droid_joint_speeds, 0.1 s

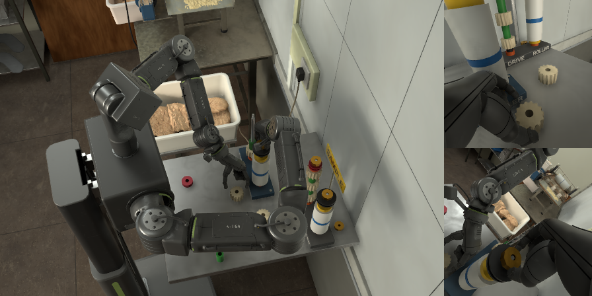R joints 91 26 -86 100 106 -59 -26, 451 48 248, 0 0 -100, -10 100 0, 11, tips 7 22 103, 14 56 105, 6 36 56, -8 34 51, -17 33 46. L joints 82 48 -129 128 -4 -32 127, 363 47 48, -18 -51 -84, -94 34 0, 39, tips 13 -4 105, 12 -74 105, 5 -36 62, -8 -34 55, -18 -33 50. Torso joints 802. Base. Camera 91 -784 1476, 16 57 -81, 95 -32 -4

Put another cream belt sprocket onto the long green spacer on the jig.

[0.12, 0.07, -0.13, 0.25, -0.43, 0.19, 0.87, 1.00, 0.013, 0.009, -0.001, 0.000, 0.000, 0.000, 0.000, 0.000, 0.000, 0.000, 0.000, 0.000, 0.000, 0.000, 0.000, 0.00, 0.00, 0.00, 0.01, 0.00, 0.00, 0.00, 0.52, 0.000, 0.000, 0.000, 0.000, 0.000, 0.000, 0.000, 0.000, 0.000, 0.000, 0.000, 0.000, 0.000, 0.000, 0.000, 0.000, 0.000, 0.000, 0.00]
